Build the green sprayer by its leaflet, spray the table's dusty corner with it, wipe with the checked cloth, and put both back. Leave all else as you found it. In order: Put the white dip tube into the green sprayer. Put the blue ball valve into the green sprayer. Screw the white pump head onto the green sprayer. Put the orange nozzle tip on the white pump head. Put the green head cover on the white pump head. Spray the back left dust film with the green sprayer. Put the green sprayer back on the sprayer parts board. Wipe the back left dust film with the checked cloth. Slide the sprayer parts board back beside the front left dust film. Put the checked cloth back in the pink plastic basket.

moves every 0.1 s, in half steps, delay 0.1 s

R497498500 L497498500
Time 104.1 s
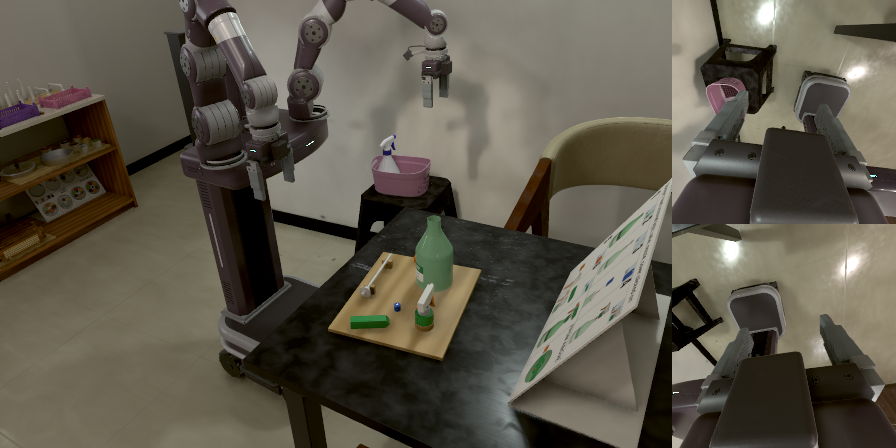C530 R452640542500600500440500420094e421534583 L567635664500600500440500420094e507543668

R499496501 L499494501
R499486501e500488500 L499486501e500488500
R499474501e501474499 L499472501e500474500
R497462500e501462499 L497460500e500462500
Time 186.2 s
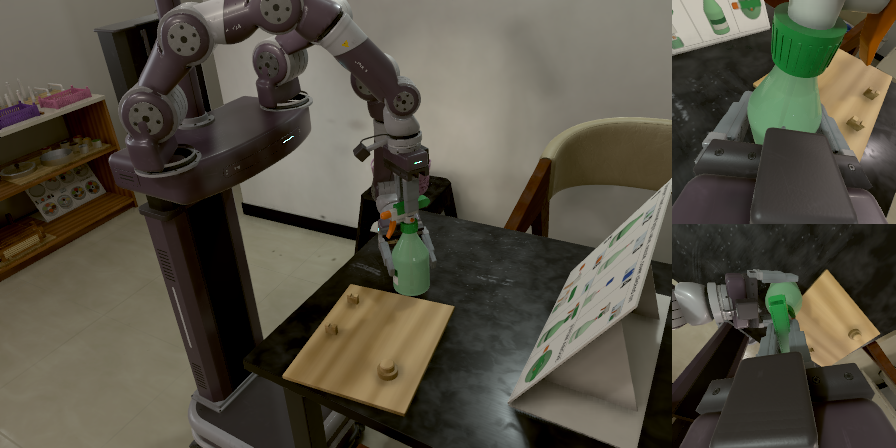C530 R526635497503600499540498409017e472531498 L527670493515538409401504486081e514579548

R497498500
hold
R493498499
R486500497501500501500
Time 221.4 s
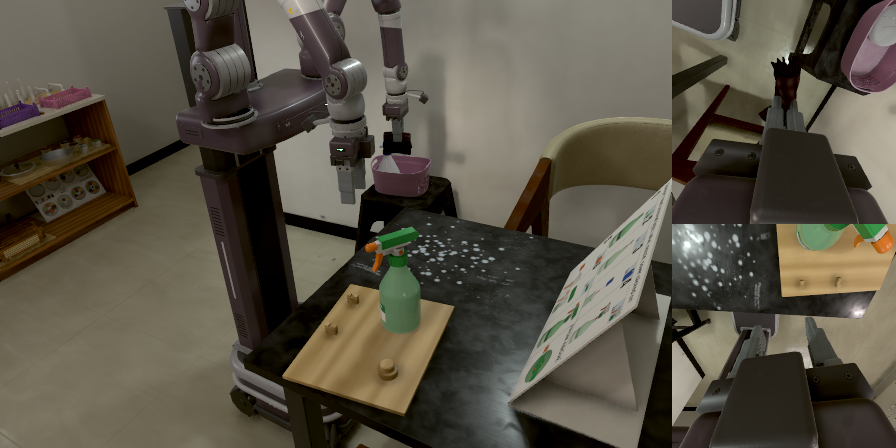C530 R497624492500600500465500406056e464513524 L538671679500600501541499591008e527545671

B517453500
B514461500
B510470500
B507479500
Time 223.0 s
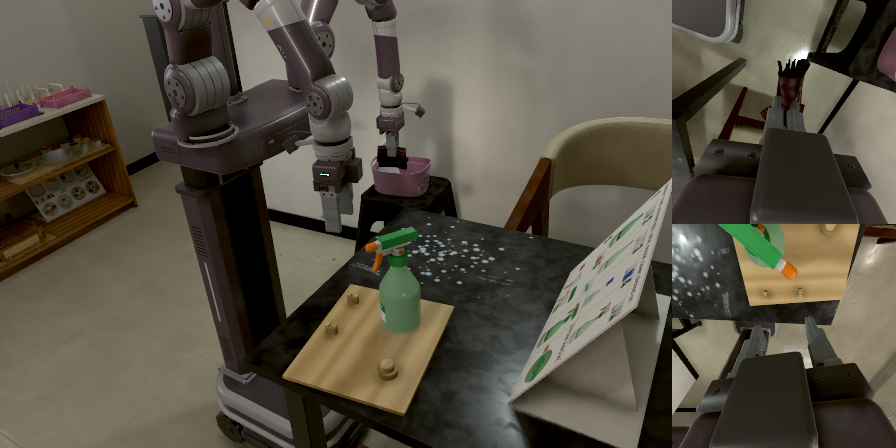C530 R491624469500600500465500406056e457514497 L531671649499600499548501588008e521545642

L485492367494550506500
L483494374496556507500
L482494376496562507500
L482494376496570507500
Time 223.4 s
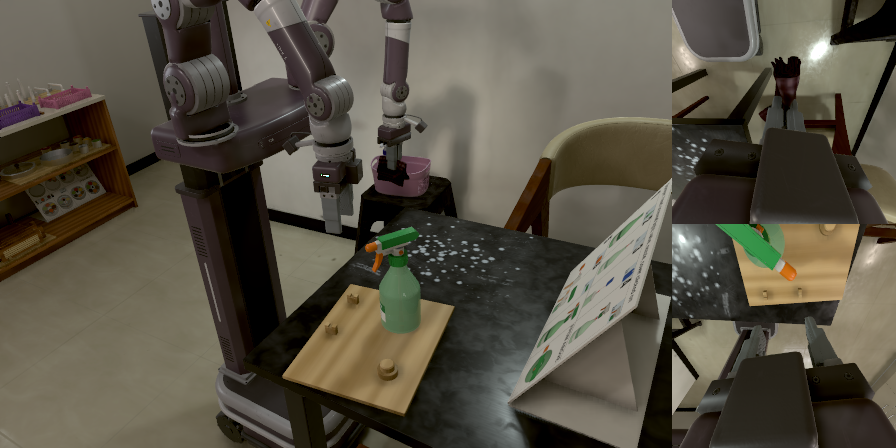C530 R491624469500600500465500406056e457514497 L529669621494600498577506563008e531542625

L483494377496574507500
L483492380497578509500
L485492381499580507500
L485492381499578507500
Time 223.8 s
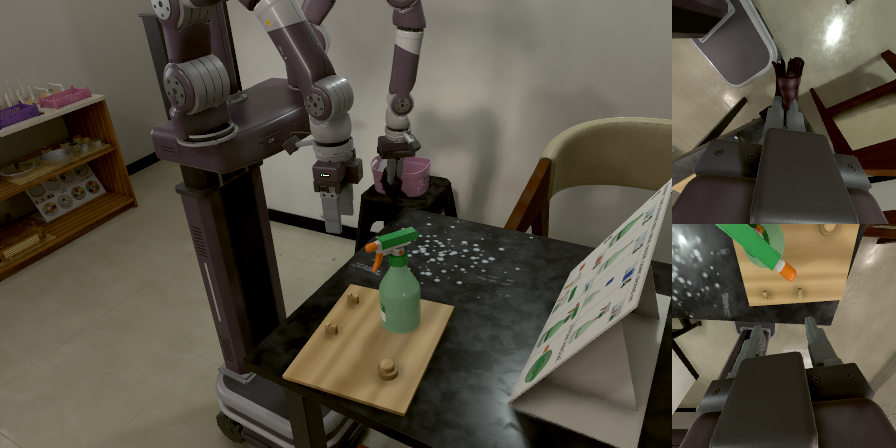C530 R491624469500600500465500406056e457514497 L526668594488599503598512515008e535541596

L489492386499574507500
L493492387500570508500
L498494391501564507500
L493504401501550507500
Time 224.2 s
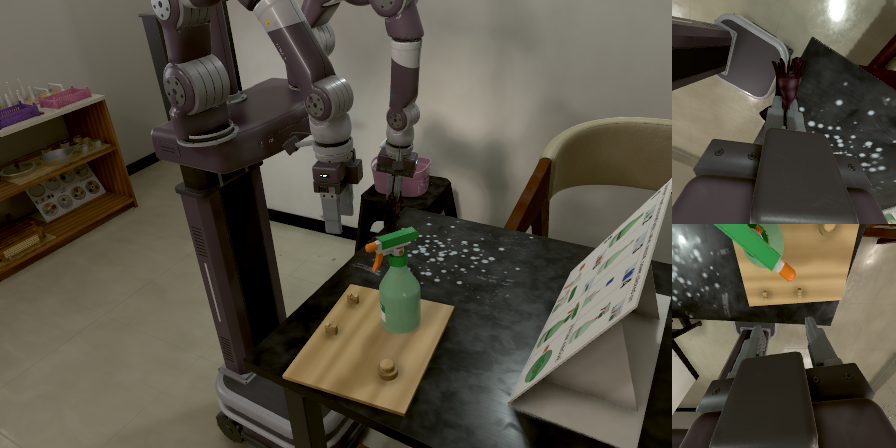C530 R491624469500600500465500406056e456514497 L523667569486598511592517464008e529541567

L494520418500536506500
L497546452499520504500
L500562480
L500558497
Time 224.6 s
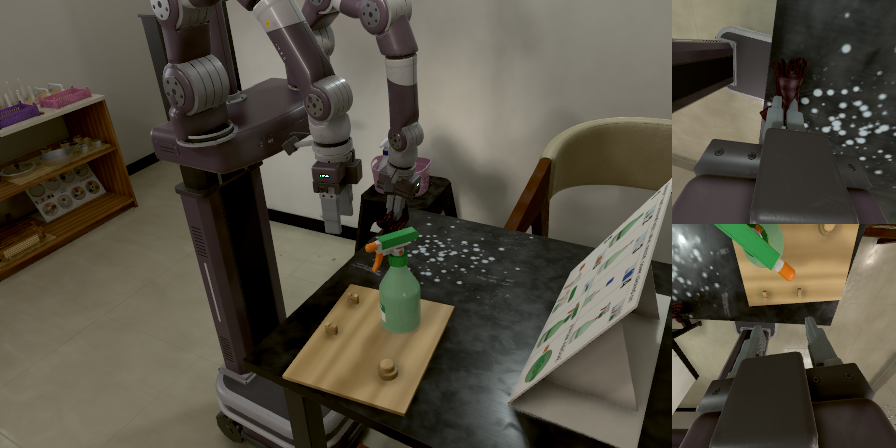C530 R491624469500600500465500406056e456514497 L522674555485598516581521445008e522547554

L500540500
L499520501
L499506501
hold
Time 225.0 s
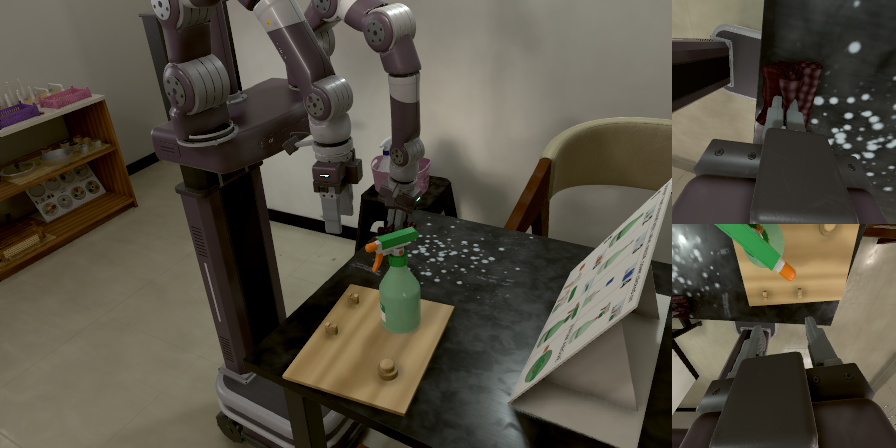C530 R491624469500600500465500406056e456513497 L522681554485598515581521445008e524556552

L500500500499502499500
hold
hold
L499498501
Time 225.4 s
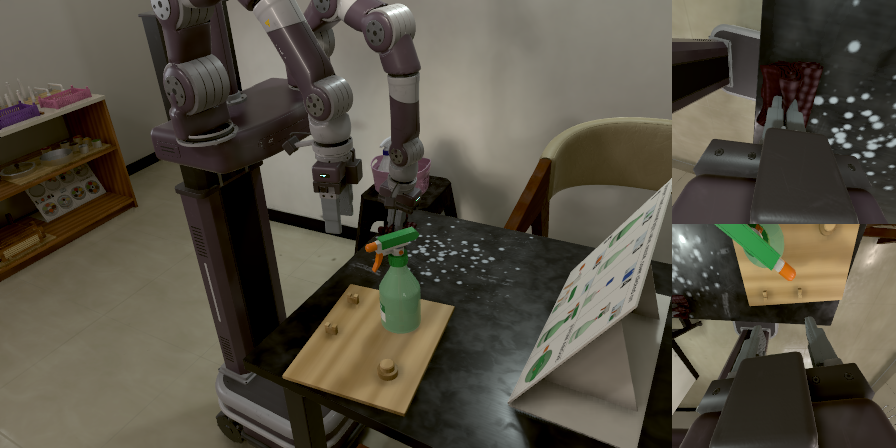C530 R491624469500600500465500406056e456514497 L522681554486598515581520444008e524556552

hold
hold
hold
hold
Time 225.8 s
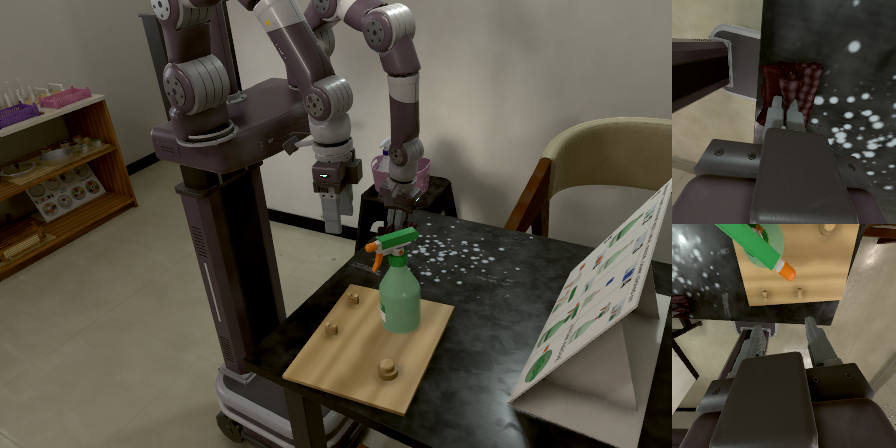C530 R491624469500600500465500406056e456514497 L522681554486598515581520444008e524556552

hold
hold
hold
hold
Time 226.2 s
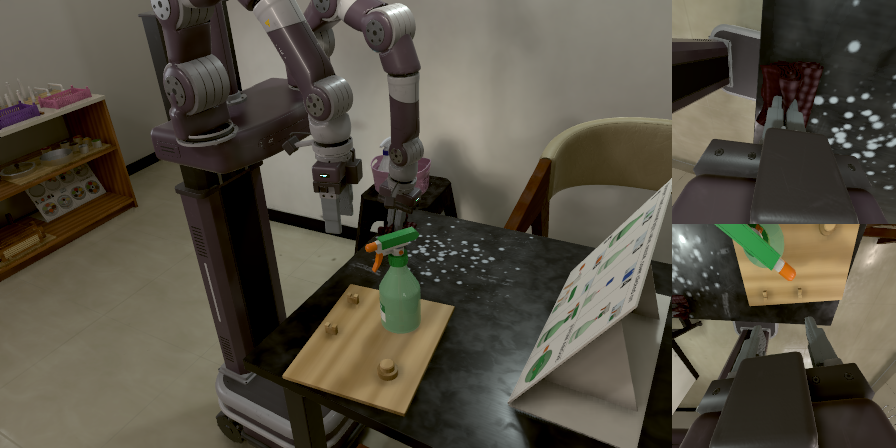C530 R491624469500600500465500406056e456514497 L522681554486598515581520444008e524556552

hold
hold
hold
hold
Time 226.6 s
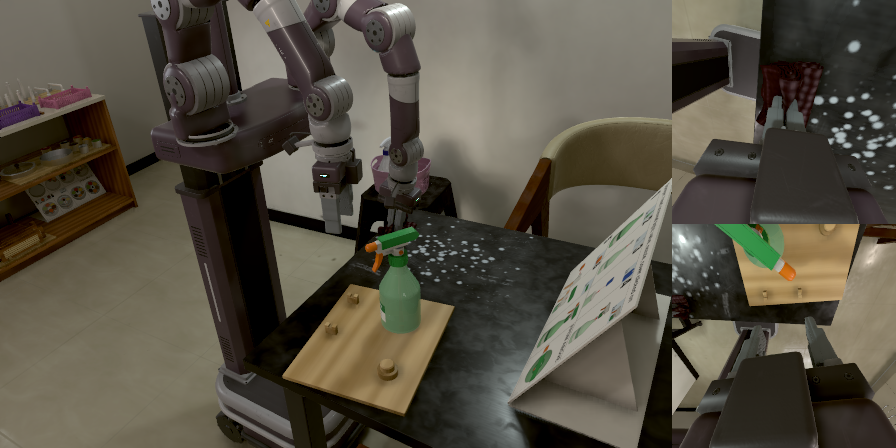C530 R491624469500600500465500406056e456514497 L522681554486598515581520444008e524556552

hold
hold
hold
hold
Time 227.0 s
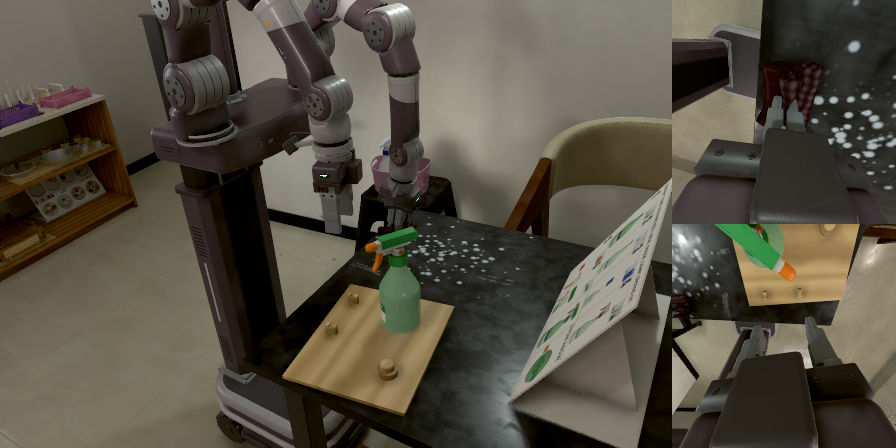C530 R491624469500600500465500406056e456514497 L522681554486598515581520444008e524556552

hold
L503502508
L513508524499500501500
L524514541496500504500
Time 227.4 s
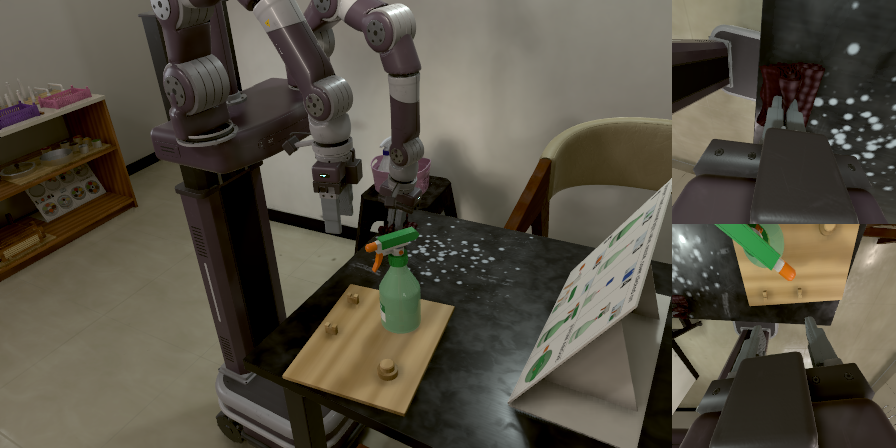C530 R491624469500600500465500406056e456514497 L523681555486598515581520444008e524556552

L535512559494500506500
L542508569494500503500
L542506572494500503500
L539506569494500503500
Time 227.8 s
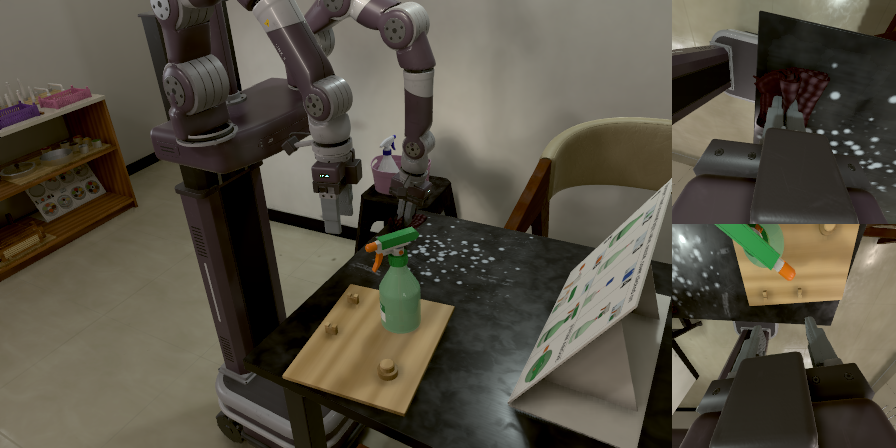C530 R491624469500600500465500406056e456514497 L531683567482598510580520444008e533557563

L533506558497500503500
L531506536499500501500
L538506504
L552506473501500499500
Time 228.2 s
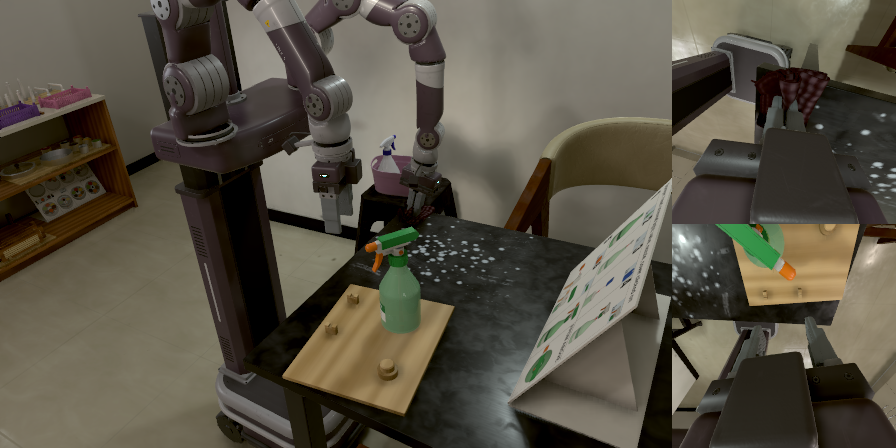C530 R491624469500600500465500406056e456514497 L538683577480598507580521444008e540558575

L569506453
L580508444501500496500
L586508438498500490500
L586506438493502485500
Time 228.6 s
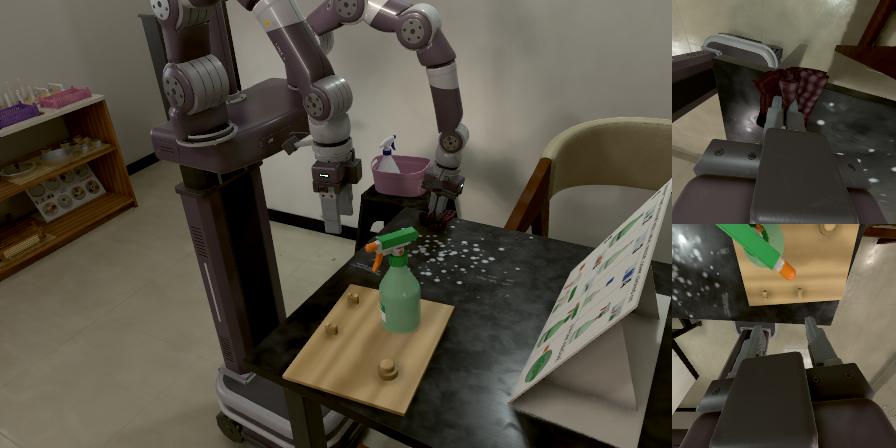C530 R491624469500600500465500406056e457514497 L553683567482598508581520444008e542560572

L586508438491502480500
L586508438488500477500
L587508437487500476500
L587508437487500476500
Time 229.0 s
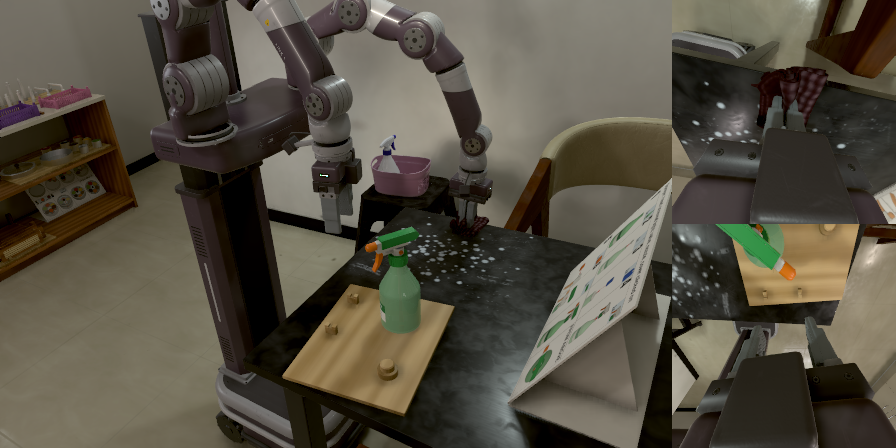C530 R491624469500600500465500406056e456514497 L571683555494600503582506443008e543564568

L588508436487500476500
L587508437487500476500
L587508437487500476500
L581508440487500479500
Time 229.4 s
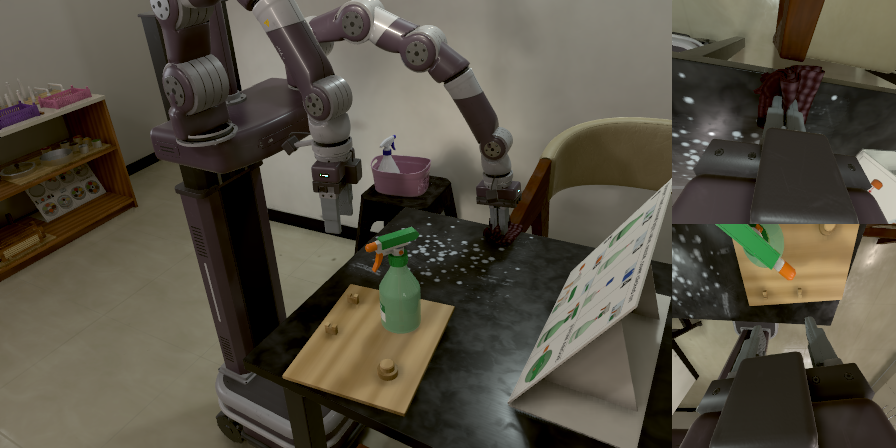C530 R491624469500600500465500406056e456514497 L590683542510599495582489444008e544571566

L570508448488502480500
L546508453490502485500
L505508449491500492500
L470510439494500497500
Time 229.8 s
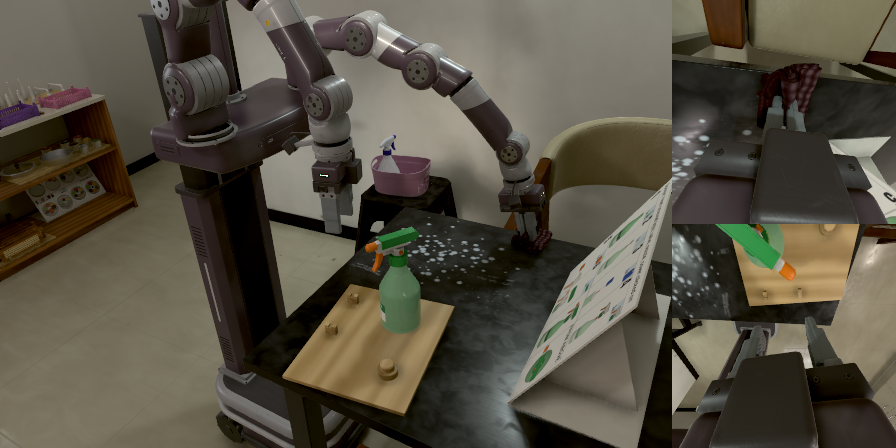C530 R491624469500600500465500406056e456514497 L602682531521597489580476444008e544581564

L447510428496500501500
L437510419494502503500
L434510416494502503500
L434510416494500503500
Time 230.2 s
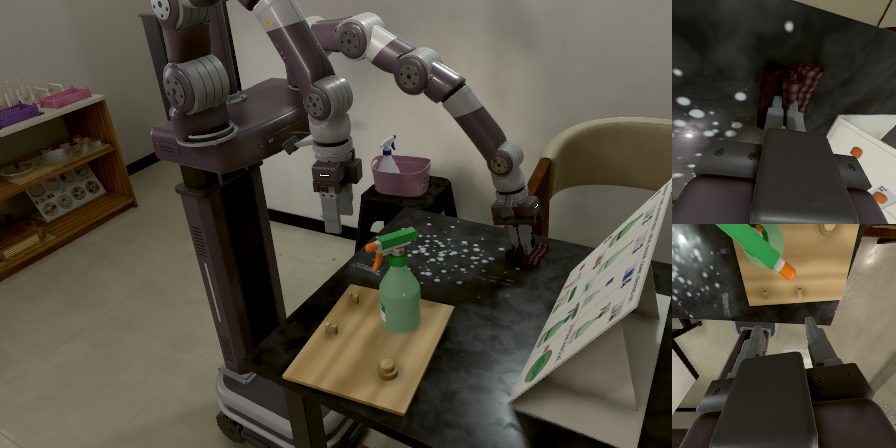C530 R491624469500600500465500406056e456514497 L593682516520597486579475445008e540581556

L434510416492500503500
L433512417492502503500
L433512414490502504500
L431510413486500506500
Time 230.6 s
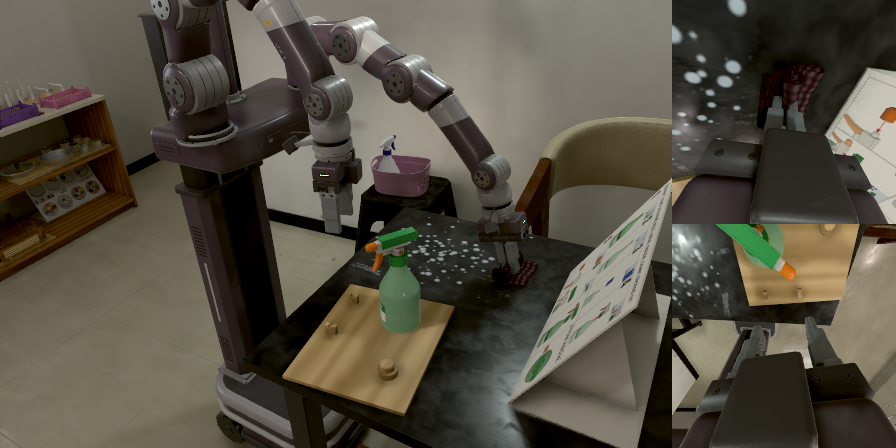C530 R491624469500600500465500406056e456514497 L581682498519596481580474445008e532582548

L430510414482500507500
L434510419482502507500
L443512430486502506500
L447512454
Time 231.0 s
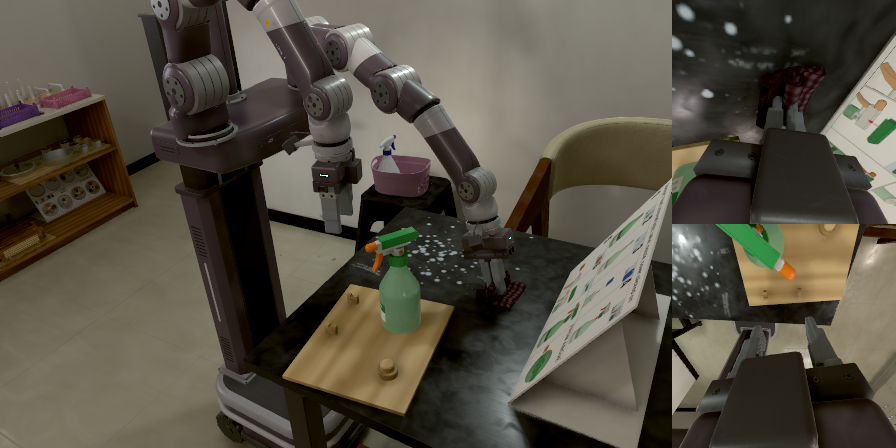C530 R491624469500600500465500406056e456514497 L568682481515594471580471448008e525586541

L442512496501500507500
L432512532509502511500
L418512555514502514500
L407512566516502515500
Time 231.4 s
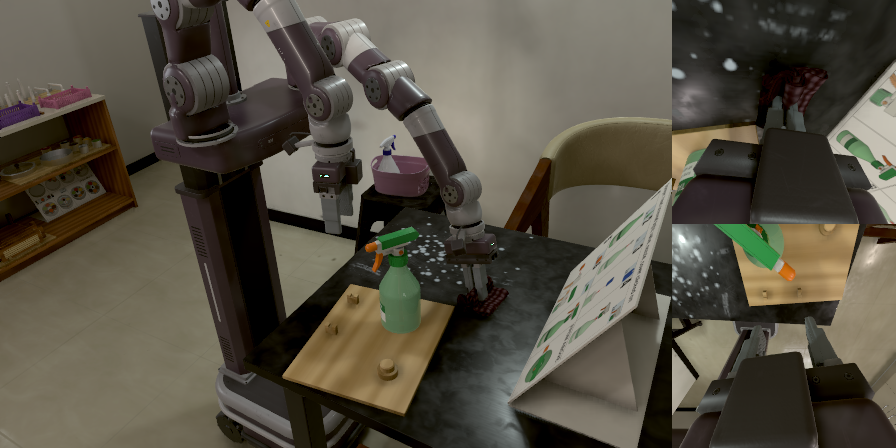C530 R491624469500600500465500406056e456514497 L557682480511596473581476447008e521582538

L403512567519502515500
L404512566520502514500
L406512567520500514500
L404512569520500514500
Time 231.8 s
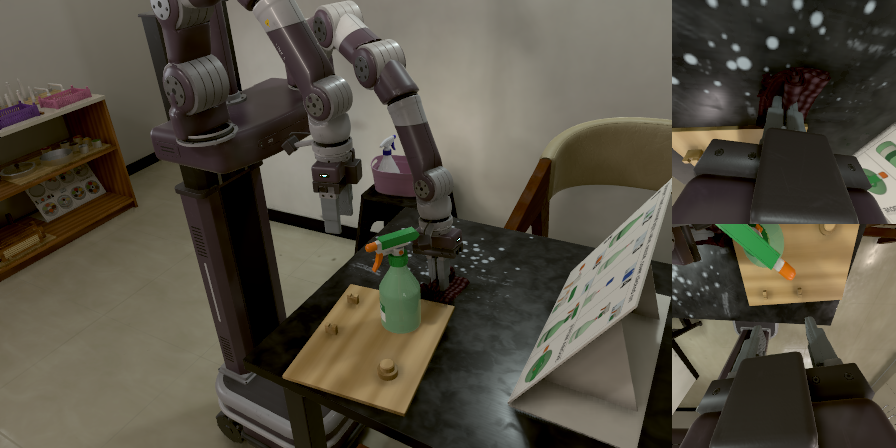C530 R491624469500600500465500406056e456514497 L539683493502599484582489444008e517570537

L404510569521502513500
L406510567523502511500
L406510567523502511500
L407508569521502510500
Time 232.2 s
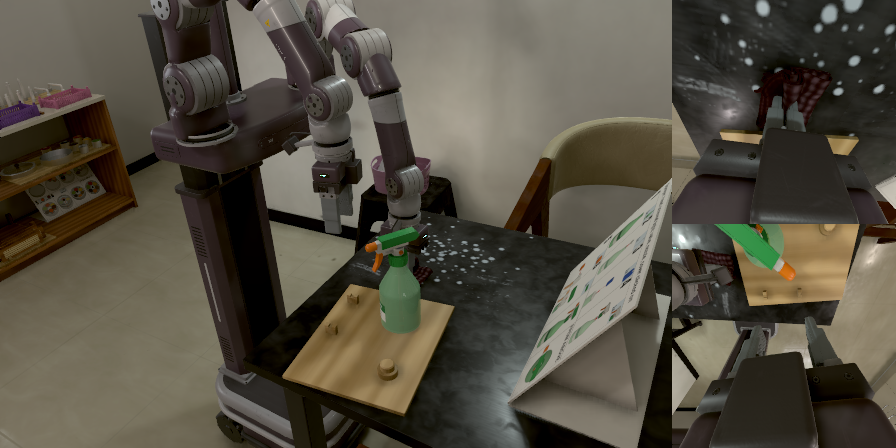C530 R491624469500600500465500406056e456514497 L520683505495600498582503443008e510564535

L409508567521502507500
L412508564520500505500
L424508557516500504500
L444508546511500503500
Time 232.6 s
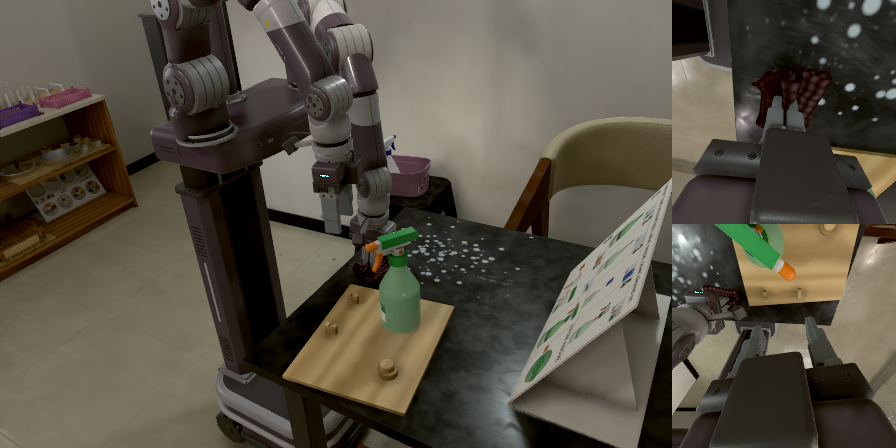C530 R491624469500600500465500406056e456514497 L503683517492599510582513444008e501560533

L468508527
hold
hold
hold
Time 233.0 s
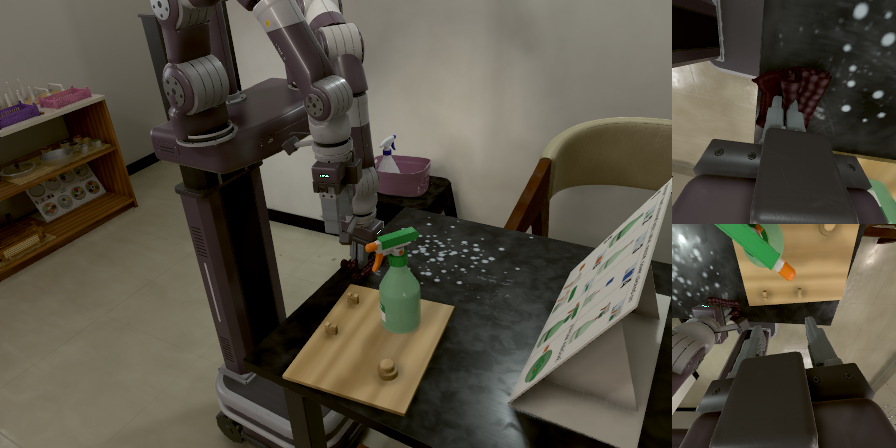C530 R491624469500600500465500406056e457514497 L498683520491599513581515444008e497559532

L502508516
L513508535504502501500
L527508558506502503500
L542508575507500501500
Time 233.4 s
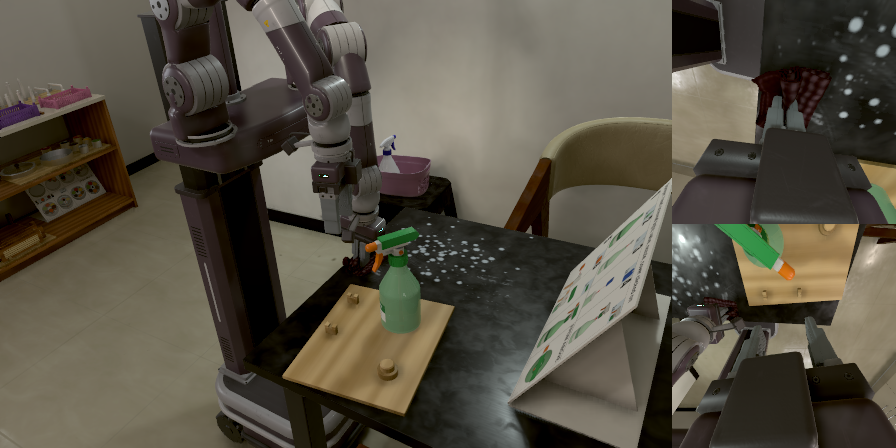C530 R491624469500600500465500406056e456514497 L500683524490599514581516443008e499559533

L550508583507500501500
L552508587508500500500
L553508586507500501500
L550508586503500503500
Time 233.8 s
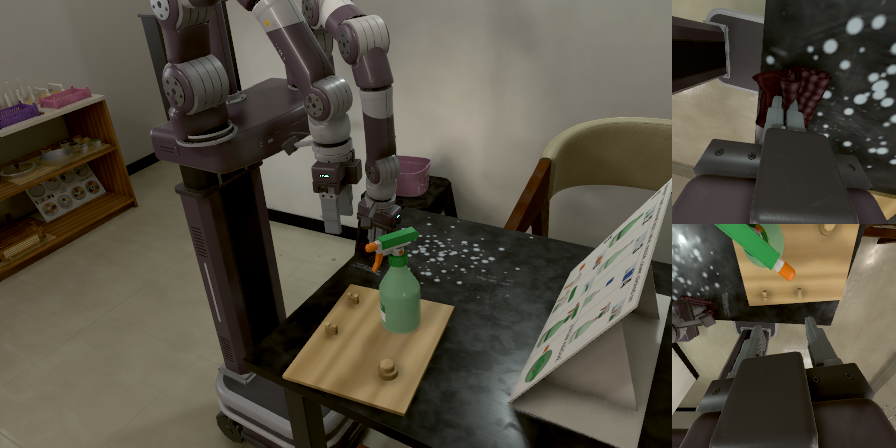C530 R491624469500600500465500406056e456514497 L511683540489598517581519444008e510558539

L550508583501498504500
L550508583499498504500
L546508579499500504500
L537508565499500504500
